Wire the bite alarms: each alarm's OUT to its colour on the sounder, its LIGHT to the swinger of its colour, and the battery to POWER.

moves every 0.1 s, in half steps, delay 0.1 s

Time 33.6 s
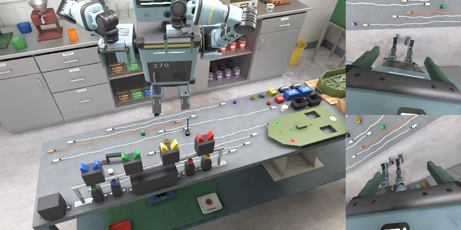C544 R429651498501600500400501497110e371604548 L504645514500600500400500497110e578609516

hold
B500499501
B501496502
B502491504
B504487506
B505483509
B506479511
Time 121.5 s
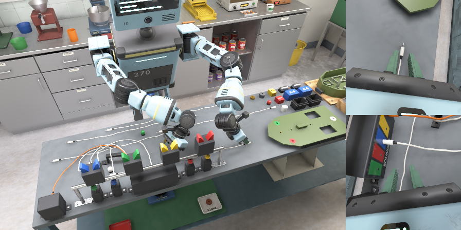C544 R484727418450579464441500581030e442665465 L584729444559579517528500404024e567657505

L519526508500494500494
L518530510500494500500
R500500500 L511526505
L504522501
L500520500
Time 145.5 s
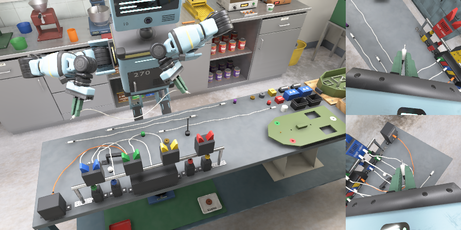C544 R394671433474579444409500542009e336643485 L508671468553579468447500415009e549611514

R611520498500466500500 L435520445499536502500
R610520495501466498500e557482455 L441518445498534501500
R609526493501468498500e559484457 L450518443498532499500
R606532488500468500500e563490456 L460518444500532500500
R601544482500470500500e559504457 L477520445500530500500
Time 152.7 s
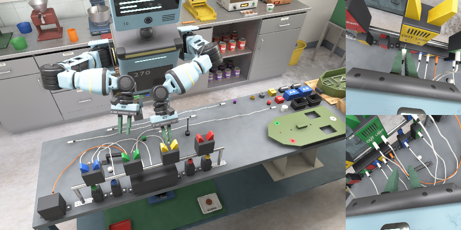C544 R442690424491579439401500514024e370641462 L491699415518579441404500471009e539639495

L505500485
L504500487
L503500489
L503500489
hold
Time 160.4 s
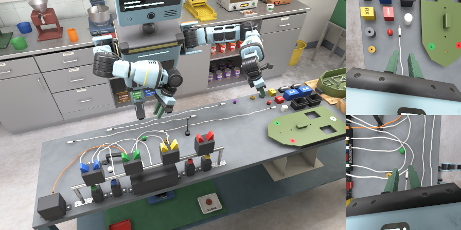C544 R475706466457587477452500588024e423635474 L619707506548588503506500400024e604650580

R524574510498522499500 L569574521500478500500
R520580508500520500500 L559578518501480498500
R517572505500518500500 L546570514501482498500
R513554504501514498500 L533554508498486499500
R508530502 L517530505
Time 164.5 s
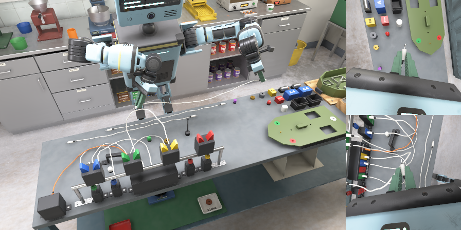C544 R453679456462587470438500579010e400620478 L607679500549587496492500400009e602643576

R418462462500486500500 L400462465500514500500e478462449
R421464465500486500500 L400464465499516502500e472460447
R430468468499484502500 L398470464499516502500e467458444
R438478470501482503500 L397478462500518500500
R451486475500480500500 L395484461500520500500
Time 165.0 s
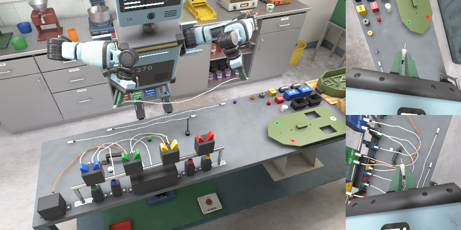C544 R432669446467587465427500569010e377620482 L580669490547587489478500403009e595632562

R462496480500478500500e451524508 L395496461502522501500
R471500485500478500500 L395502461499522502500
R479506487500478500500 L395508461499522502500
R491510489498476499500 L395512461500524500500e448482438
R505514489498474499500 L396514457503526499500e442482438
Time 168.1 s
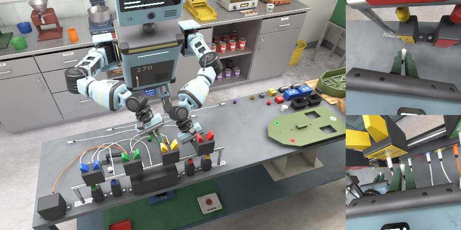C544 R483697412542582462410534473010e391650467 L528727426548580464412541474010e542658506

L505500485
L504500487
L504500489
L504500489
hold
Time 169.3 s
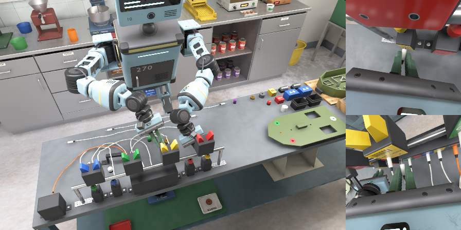C544 R483696412542582462410534473010e391650467 L529727421548581465412541474010e538660505

L511500476
L514500475
hold
hold
hold
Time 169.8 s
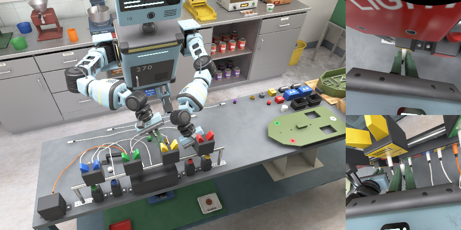C544 R483696413542582462410534473010e391650467 L529727420548581467412541474010e536662504

L507500490
L502500501494502498511
L501500503
hold
hold
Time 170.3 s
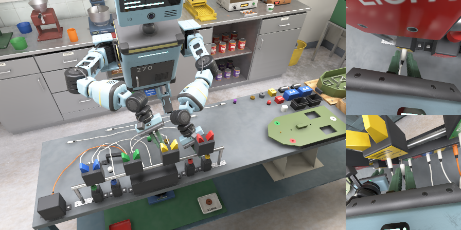C544 R483697411542582462410534473010e391650467 L530727420548580465413541474021e538661504

R500500500 L497496501
R502502492500498500500 L488482511
R505502485 L476462522
R505502483 L465444533
R504500487 L457436539
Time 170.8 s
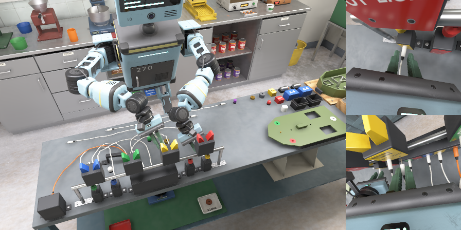C544 R483697411542582462410534473010e392650467 L528725422548580464413541474021e539657505

R504500487 L454428542
R504500487 L456430541
L459438538e493450508
R500502492498500499500e502494501 L465448531
L480470517
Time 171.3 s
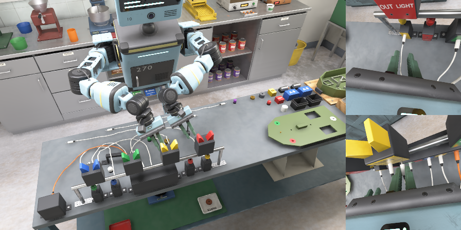C544 R484697408542583463410534473010e394651467 L515705433548580464412540474021e540644507

hold
L501504498
hold
hold
hold
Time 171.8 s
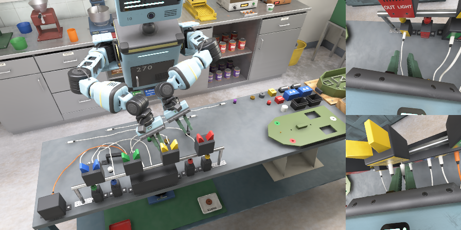C544 R484697407543582463410534472010e394650467 L513701435548580464413541474021e539640508

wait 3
R502502488
R503500482
R504500480
R506502475 L501502496
R505502470
R506502468
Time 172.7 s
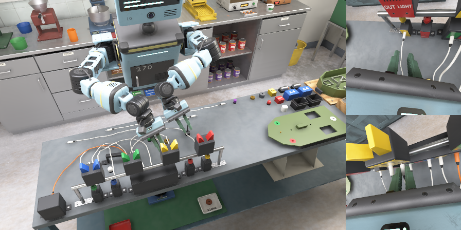C544 R485697406542583464410534472010e396651467 L513701436548580464413541474021e539640508

R504500472
hold
hold
R502500488
R500498500493504496511
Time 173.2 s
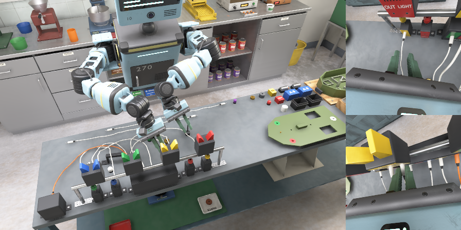C544 R485697406542584465410534472010e398651467 L512701436548580464413541474021e539640508

R501498503
R501500503498500499500
R499498502
R497496503 L501500504
R490484514 L511500518497492501500
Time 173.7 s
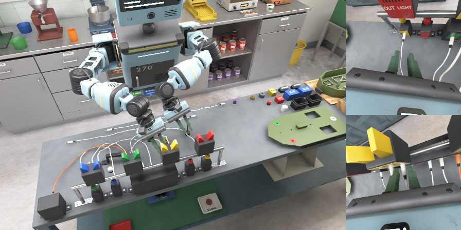C544 R485696406543582463410534472021e396651467 L513701435548580464413541474021e539640508

R480468525498502499500 L522500536496480505500
R474458538497506501500 L533498554494472506500
R473458546499512504503 L538498566493468508500
R477468547499518504500 L543500572493466508500
R482482545496524505500 L541500571493464508500
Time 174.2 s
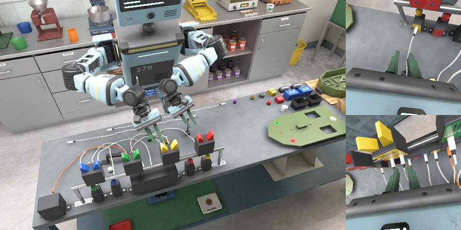C544 R480688413540582460409533476024e388645469 L519701446551581470417535456021e548638511

R489498543496530507500e506466508 L538500568492466506500
R494506540497534510500e521466506 L534498565492470504500
R497510537497536510500 L533498563492470504500
R498512535497536510503 L534498561492470504500
R498512535497536510500 L532498560491470503500
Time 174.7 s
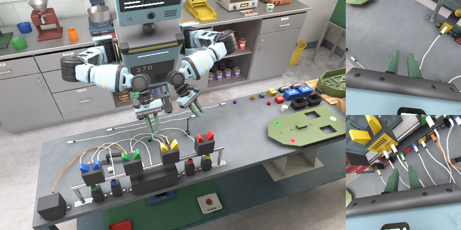C544 R477688425521583448403526501024e390637471 L529701464554582479433527431021e560635518

R497512537497534510500 L531498562491472503500
R495512536497534510500 L533498563492472504500
R497512537497536510503 L533498563493470502503e527482529
R497512537499536510500 L531498562491470501500e522478530
R497512537501536509500 L531498562489470501500
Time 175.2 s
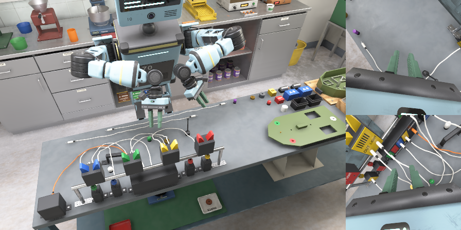C544 R476691434496582443407518532030e402633471 L538700481556582487453518414024e570633526

R497512537501536509500 L533498563492470500500e530490532
R496514539501534511500 L533498563492470500500e520474536
R496512539501534511500 L533498563490470499500e520474538
R496512539503536509504e550502509 L533498563490470499500e526488537
R497514537503536509500e550494513 L533498563492470498500e529498536
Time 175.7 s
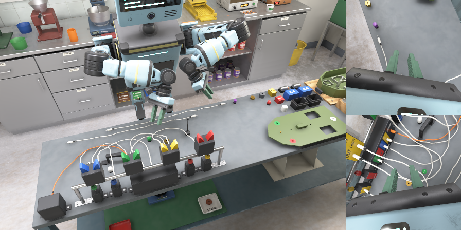C544 R475694444473581448419511558030e415633473 L546699496559581494476510403024e577628535

R497516537503536509500e549490517 L533502563492470498500e531500537
R492522533504534508500e543502511 L534514559492470498500
R487530527504536508500e531508508 L536528553492470498500
R480550519505534506500e520524498 L538554545497470497500
R474562511503534503500e511534491 L541574538497470497500
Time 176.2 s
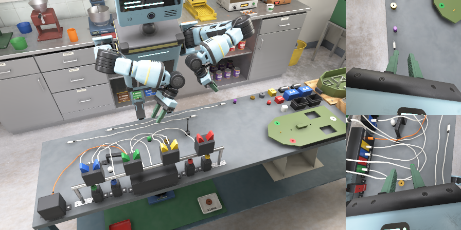C544 R473700454450579465445502583034e427633476 L555702514560580505506502400024e585629544

R468570501501530503500e498542485 L539588524498474499500
R468570494502524501500 L533592514500480500500
R475558494500518500500 L527578508500484500500
R478544495500514500500 L519560506500488500500
R489524496500508500500 L510532503
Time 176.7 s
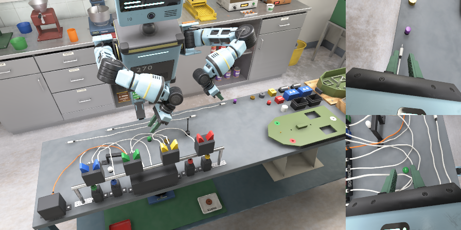C544 R466716454442579479466500594034e427643472 L564722520559579517527501404024e591643544

L502512501
hold
hold
hold
hold
R485500495
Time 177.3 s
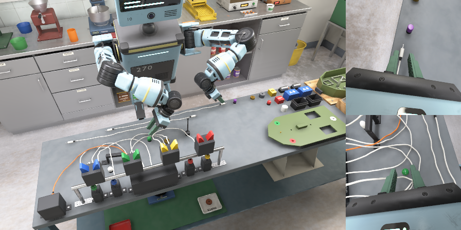C544 R464720454441579482471500596034e427645472 L566728521558579519531500405024e591645544

R471502493
R473518492
R489536496
R498546499
R502544501 L502500501
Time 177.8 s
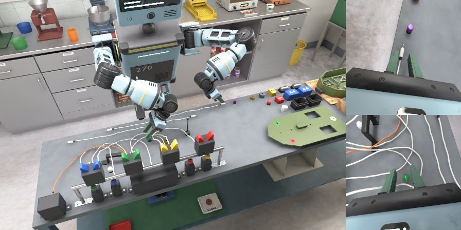C544 R460725452441579482471500596034e423647470 L566728521558579519531500405024e591645544

R504538501
R510530503
R515518505
R517508505
R513502504
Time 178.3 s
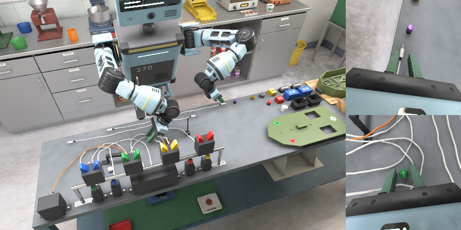C544 R462733453441578482471500596034e427653470 L566728521558579519531500405024e591645544

hold
hold
hold
hold
R500500500500500500483
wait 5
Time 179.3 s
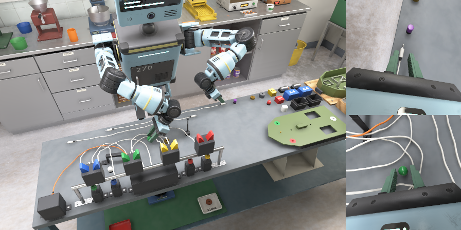C544 R463733453441579482471500596025e428654471 L566728521558579519531500405024e591645544

hold
hold
R498496499
R491474501
R482454505
R466452521
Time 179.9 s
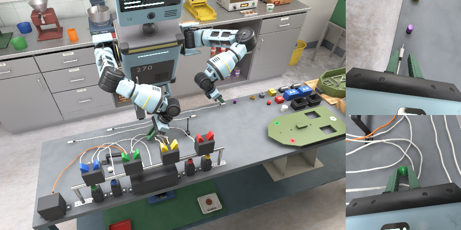C544 R462729454441579482471500596021e427652471 L566728521558579519531500405024e591645544

R454466540e455456497
R446482554
R446498559
R456512549
R471520533
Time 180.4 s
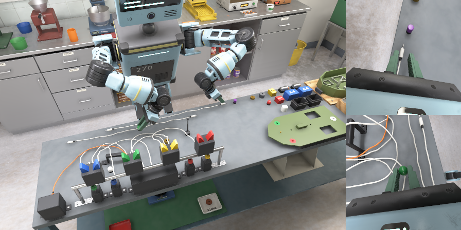C544 R449724465441579482471501596021e416643469 L566728521558579519531500405024e591645544

R485528516
R496532505
R500534500501500498500
R500530500
R500518500
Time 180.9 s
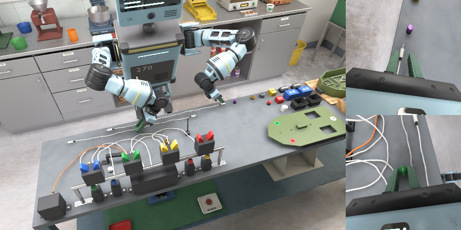C544 R446732469441579482471500596021e414647468 L566728521558579519531500405024e591645544

hold
hold
hold
R500500500500500500512
hold
hold
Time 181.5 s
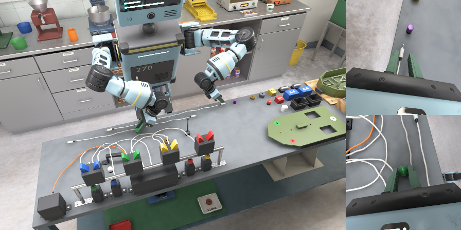C544 R447733469441579482471500596031e415648468 L566728521558579519531500405024e591645544

hold
R500488500
R502464501
R497448501
R482444503
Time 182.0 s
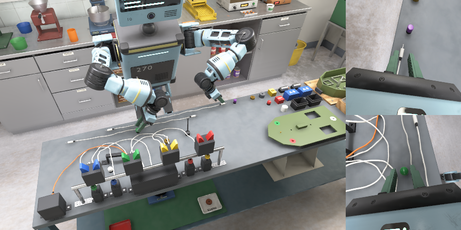C544 R447728469441579482471500596033e414646468 L566728521558579519531500405024e591645544

R456456505500500500496e455462503
R428478509e434468505
R411494510
R405500510502500501497
R409498510500500500495
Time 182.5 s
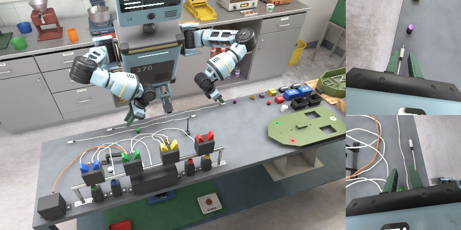C544 R433721470441579482471500596029e400638469 L566728521558579519531501405024e591646544

R417510510
R433520508
R448530507
R469528507e483508501
R486516504e500504500
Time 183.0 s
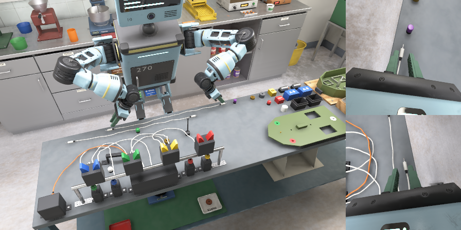C544 R412726473441579482471500596024e381640472 L566728521558579519531500405024e591645544

hold
hold
hold
R493514496500498500495 L505514504500500500496
R487526494500498500494e487528496 L512528508500500500494
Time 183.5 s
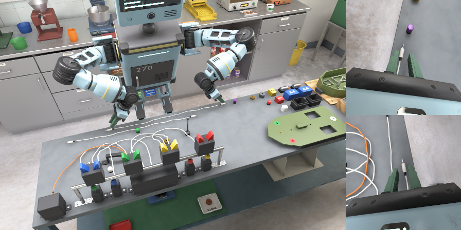C544 R411727473441579482471501596024e381640472 L566728521558579519530500405024e591645544

R487530496e485530495 L512530508
R492526498e494520494 L507524504498502499500
R496522499e497522495 L502524501e503510499
R500518500e495524496 L500520500e501514496
R501512498 L499512497e499512496
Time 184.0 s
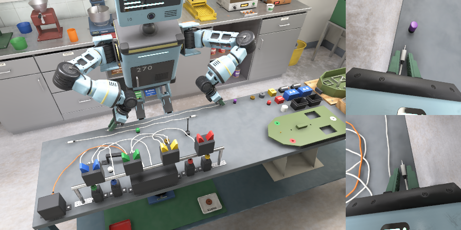C544 R408734472441579481470500595018e378646471 L568735522559579518530500405018e592649544

hold
hold
hold
hold
R500500500500500500482 L500502500499500502482
hold
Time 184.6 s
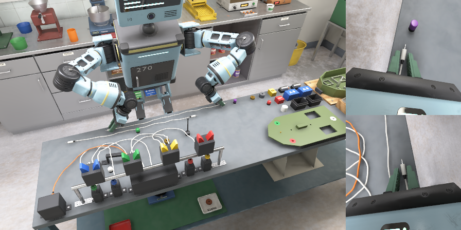C544 R408735472441579481470500595018e378648470 L568736522559579518530500405018e592651543

L501502498500500500500
hold
R501496498 L501498498
R503472499500494500500 L501474498499506502500
R504444501500490500500 L498442499500512500500
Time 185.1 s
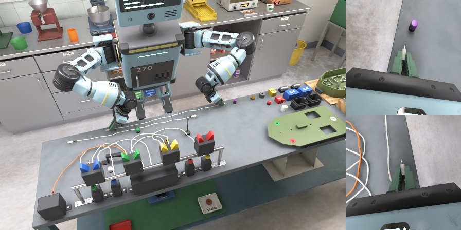C544 R408734472441579481470500595009e378648470 L568736522559579518529500404009e592651543

R503418503500486500500 L496414501498516499500
R504404501500484500500 L496400499500518500500
R506398494500482500500e476436530 L498394493500518500500e502440542
R510400486501482503500e478436531 L500394485501520498500
R514402475501482503500e482446530 L503398471501520498500
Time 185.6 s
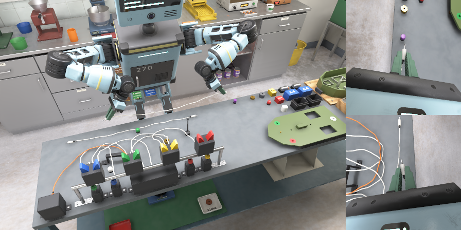C544 R410711471445579473456501590009e372635476 L567711521561579508514499401009e594639553

R518404462500480500500e482456530 L505402458503520499500
R522412450500480500500e488464526 L509410442500520500500
R525418441500480500500e496470520 L512416433500520500500
R526422435500480500500e502474515 L514420427500520500500
R527422433497480501500 L511420424499522497500
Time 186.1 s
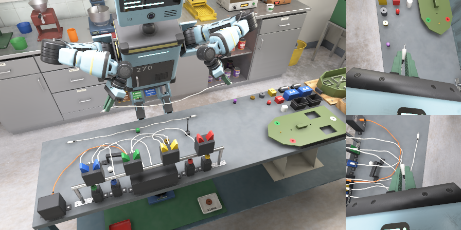C544 R415686460451579464440500580009e368624483 L570687507561579497495500400009e592627559

R526426435497478501500 L499426422499524497500
R523432438498474499500 L482432423500526500500
R518448447500470500500 L454448425500528500500
R510468459500470500500 L429466430498530499500
R504488472498470499500 L411488441498530499500e451478447
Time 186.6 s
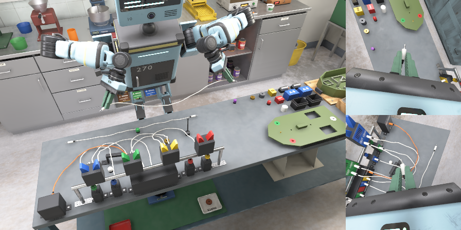C544 R422669444460579453423500564009e368619486 L564669487559579483472500404009e585620553

R501502484498472499500 L403502453500528500500e449480449
R507510490500472500500 L398510458500528500500e448486446
R519514491501472498500e483526493 L398514458497528501500e448492446
R538518493499472496500e496528486 L402518453497530503500e449498449
R552518493497472495500 L405518448495530503500
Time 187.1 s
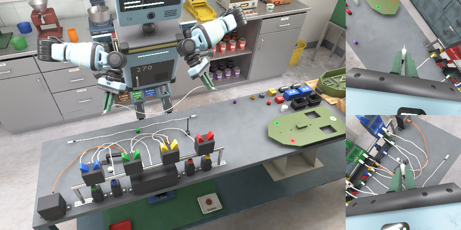C544 R424670440473579445410501544009e363623486 L540670475553579469450500413009e571616539

R575518494498468493500 L406516444494532505500
R592518493498466493500 L408518440494532506500
R601520491499466491500 L413522436493532508500
R606520489497466489500e545506476 L421530432491534508500
R596520479498466487500e538510480 L435544432491536508500
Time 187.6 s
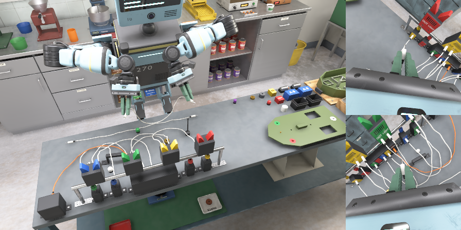C544 R447676438498579438401508514009e370626481 L513676458536579450426492434009e559619526

R578520470500466487500 L452558437493536510500
R550522459502468488500 L478578443493532510500e515552479
R524520451501472490500 L501590448493528508500
R507520452500478492500 L515596452496524507500
R505518458500482492500 L519594451496518505500
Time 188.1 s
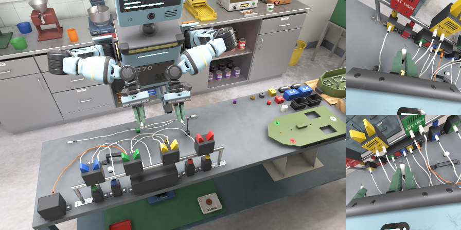C544 R462681428522578441403517486009e375632476 L505695442513578438411483459009e558632518

R509522465500484494500 L517592445497514503500
R513524473499488497500 L512588441499512504500
R517526478500492500500 L509584438499510502500
R520524483500492500500 L506578439498508499500
R516520488 L505562449
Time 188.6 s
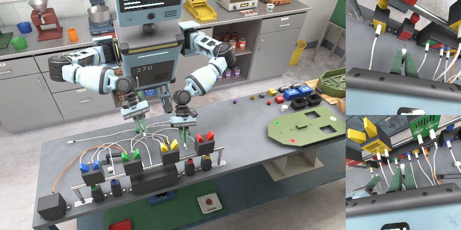C544 R465686420531577444405520475009e374639474 L508717428504577436407479469009e559649513

R511516493500496500500 L503546463500502500500
R508508496 L502522480500502500500
R503502499
hold
hold
hold
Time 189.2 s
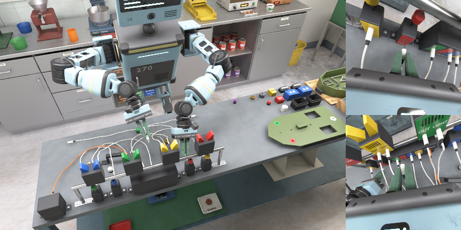C544 R468690418533577445406521472009e376641473 L508727420502577436406479472009e554658510

hold
L502502494504500501500
L504502489508502502500
L504500487e490498497
L506500487e490496497
L506500487
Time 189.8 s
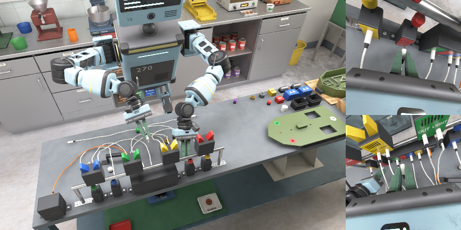C544 R468690418533577445406521472009e376640473 L509727418501579439406479472009e553658509

L504502489
hold
hold
L503500497
hold
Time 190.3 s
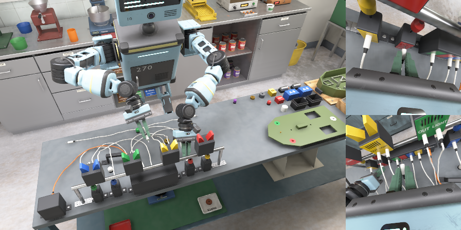C544 R468690418533577445406521472009e376640473 L509727416501579439406479472009e552658509

hold
L504500493
L506500487
L507500483
L508500481
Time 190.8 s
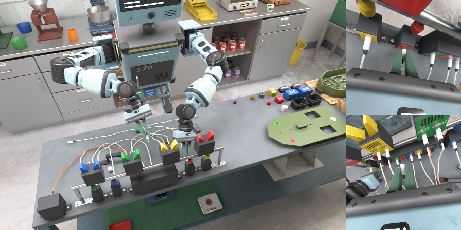C544 R468690419533577445406521472009e376640473 L510727415501579439406479472009e551658508

L511500478
L513500479
hold
hold
L513500479496498499500
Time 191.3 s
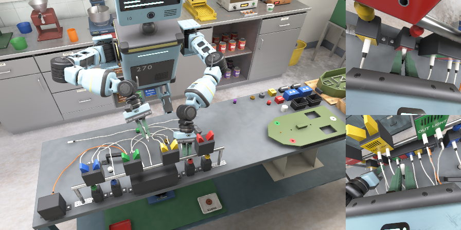C544 R468689419533577445406521472009e376640473 L510727414500580440406479472009e550659508

hold
hold
L505500489
L501500498496498499512
L500500500
